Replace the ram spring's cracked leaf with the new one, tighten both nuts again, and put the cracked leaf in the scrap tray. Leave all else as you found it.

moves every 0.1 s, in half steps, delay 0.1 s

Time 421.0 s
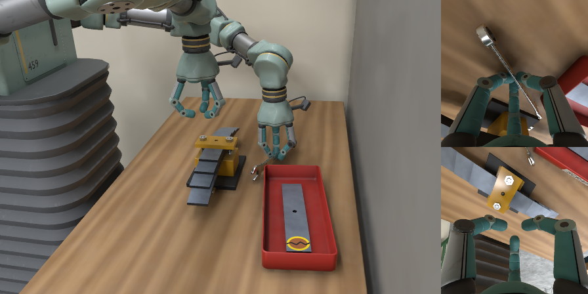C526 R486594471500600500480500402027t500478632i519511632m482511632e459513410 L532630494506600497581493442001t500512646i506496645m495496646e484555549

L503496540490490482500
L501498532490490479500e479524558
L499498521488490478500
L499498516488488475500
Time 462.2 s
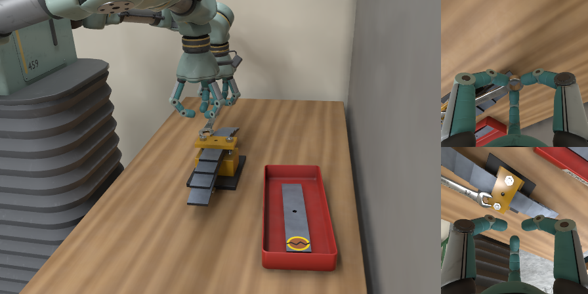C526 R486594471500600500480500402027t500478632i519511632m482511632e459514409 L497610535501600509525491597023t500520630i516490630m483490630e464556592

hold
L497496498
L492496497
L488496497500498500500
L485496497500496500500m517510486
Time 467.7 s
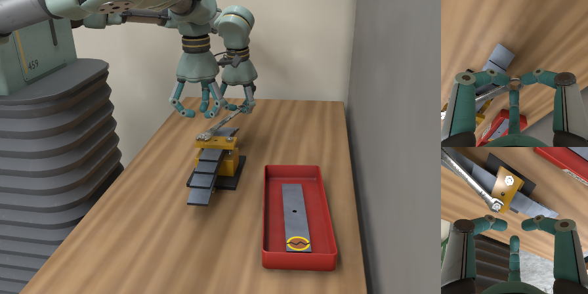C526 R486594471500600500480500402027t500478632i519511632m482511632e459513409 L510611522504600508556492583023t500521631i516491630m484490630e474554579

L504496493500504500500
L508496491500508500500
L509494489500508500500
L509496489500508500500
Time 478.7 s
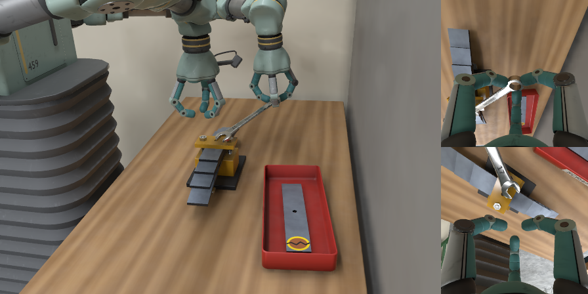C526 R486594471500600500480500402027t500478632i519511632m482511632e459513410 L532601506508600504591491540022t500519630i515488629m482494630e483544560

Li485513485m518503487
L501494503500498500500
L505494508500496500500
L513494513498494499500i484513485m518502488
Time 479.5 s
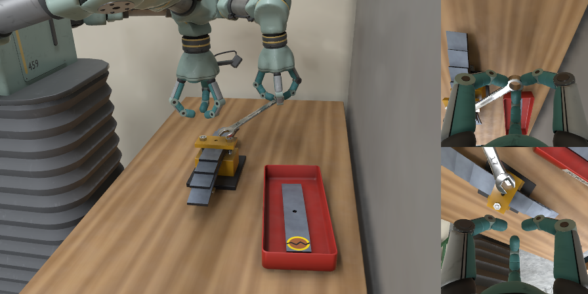C526 R486594471500600500480500402027t500478632i519511632m482511632e459513409 L535601510508600504589491544022t500519630i515489630m483493630e483543560

L525494545500480500500i484514485m518501488
L523498553500474500500
L520500561500470500500
L516508568500466500500
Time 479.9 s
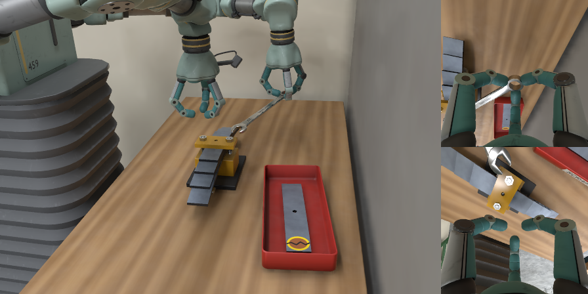C526 R486594471500600500480500402027t500478632i519511632m482511632e459513409 L540600518507600505583491555022t500519630i516489630m484493630e483543562

L512516570500462500500
L504528567500462500500
L495538563500462500500
L487552556500462500500
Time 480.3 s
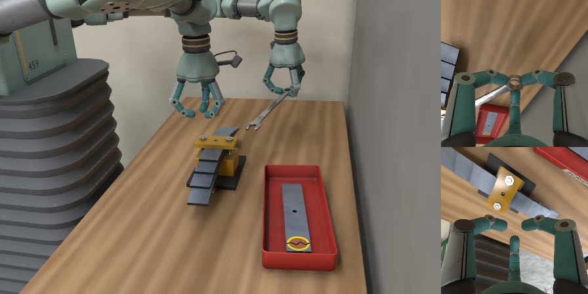C526 R486594471500600500480500402027t500478632i519511632m482511632e459513409 L543603530506600507569491572022t500519630i517490630m484492630e481545566

L482558553498460499500
L477558547498460499500
L473552545499462502500t500492497i484513485m518501488
L469540537499462502500
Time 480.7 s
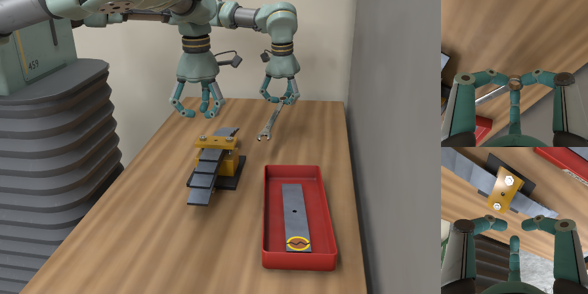C526 R486594471500600500480500402027t500478632i519511632m482511632e459513409 L541614540505600508549491587022t500519630i517490630m484492630e478551573

L465530532499462502500i483513484
L460516524498460499500
L456508519498460499500
L452500514500460500500
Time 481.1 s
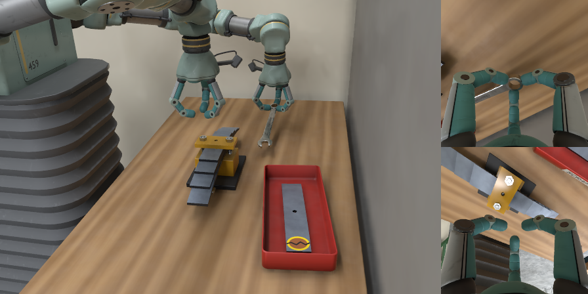C526 R486594471500600500480500402027t500478632i519511632m482511632e459513409 L535621546502600508528492596022t500519631i518491630m486491630e474556579

L451498513499462502500
L451496513499462502500
L452498514499462502500
L452498514499462502500
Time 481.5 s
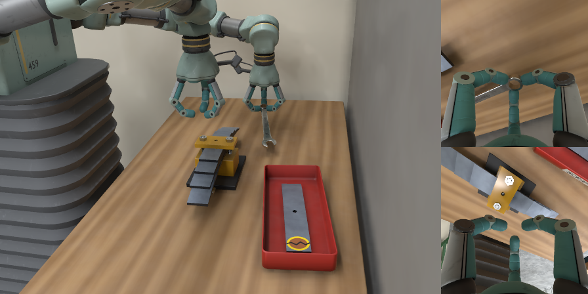C526 R486594471500600500480500402027t500478632i519511632m482511632e459513409 L527621549500600508504492600022t500519631i518491630m486491630e469557585

L452498514500462500500
L452496514500460500500
L452498514500460500500
L452496514500460500500
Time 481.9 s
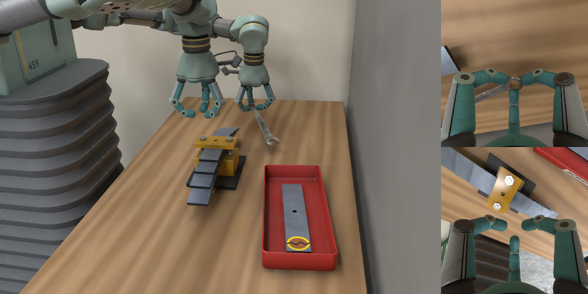C526 R486594471500600500480500402027t500478632i519511632m482511632e459513409 L519622552498600508480492598022t500519631i518491630m486491630e465559591

L451498513500462500500
L450496510500462500500t500493497i481511484m515503489
L446498510497462501500
L444498509498462499500e469516525
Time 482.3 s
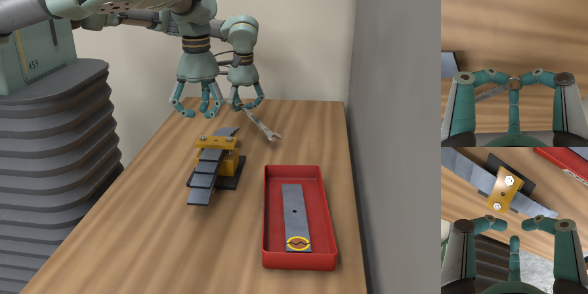C526 R486594471500600500480500402027t500478632i519511632m482511632e459514409 L511622555496600508457491590022t500520631i518491630m486491630e460560596

L442500508498462499500
L442500508500462500500
L442498508500460500500
L442498508499460502500
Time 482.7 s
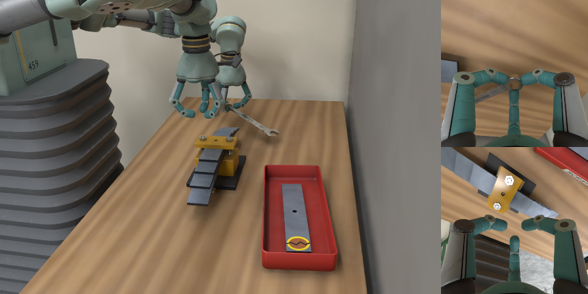C526 R486594471500600500480500402027t500478632i519511632m482511632e459514409 L501622556495600506437492577022t500520631i518491630m486491630e453562601

L441498507498460499500t500493498i480511483
L441498507498462499500
L440498508500462500500
L442498508499462502500
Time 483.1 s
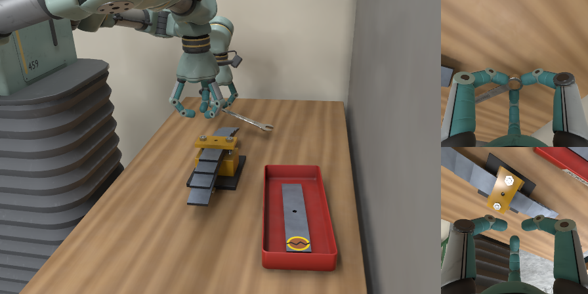C526 R486594471500600500480500402027t500478632i519511632m482511632e459514409 L491623558493600505420492559022t500520631i518491630m486491630e447563606

L445498507499462502500e464512519
L449500505500466500500e459536511
L453504505500470500500e457556503
L462512504500476500500e462560496
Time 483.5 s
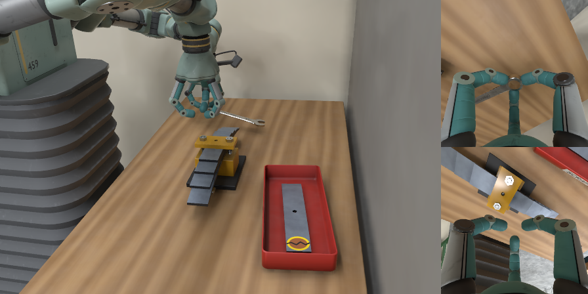C526 R486594471500600500480500402027t500478632i519511632m482511632e459514409 L481623559492600503409491540022t500520631i518491630m486491630e440564610

L473520504500482500500e470552495
L484528502e481540492
L491532499501496498500e487532491
L496532499
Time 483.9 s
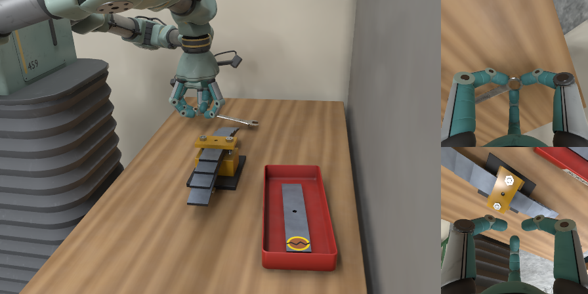C526 R486594471500600500480500402027t500478632i519511632m482511632e459514409 L476627560491600502404491528022t500520631i518491630m486491630e434574610

L497526498
L497520498
L498512499i482509485m514502490
hold
